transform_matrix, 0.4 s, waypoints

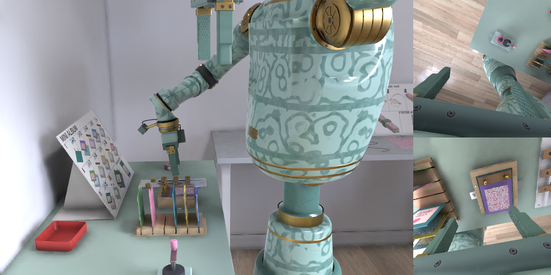R 307 -256 919, -14 3 -99, -20 -98 0, 92. L 332 318 1292, 0 0 -100, 0 -100 0, 110. Base. Camera 495 935 1321, -23 -94 -25, -97 24 -1
right matrix: 0.970 -0.203 -0.136 0.307 -0.201 -0.979 0.025 -0.256 -0.139 0.003 -0.990 0.919; gripper: 0.092
left matrix: 1.000 0.002 -0.002 0.332 0.002 -1.000 0.000 0.318 -0.002 0.000 -1.000 1.292; gripper: 0.110
base: 0.000 0.000 0.000

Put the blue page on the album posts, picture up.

right matrix: 0.923 -0.203 -0.328 0.285 -0.191 -0.979 0.070 -0.135 -0.335 -0.002 -0.942 0.940; gripper: 0.095
left matrix: 1.000 0.002 -0.002 0.332 0.002 -1.000 -0.001 0.318 -0.002 0.001 -1.000 1.292
